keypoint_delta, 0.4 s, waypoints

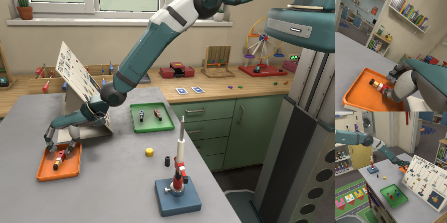R -307 437 550, -25 95 -20, -97 -25 -1, 24, tips 14 28 124, 23 67 126, 6 67 125. Base. Camera 1282, 2 47 88, 100 -4 0

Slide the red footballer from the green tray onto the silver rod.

R556451504515503505498502501t501495501i500504500m500504500 B500500500
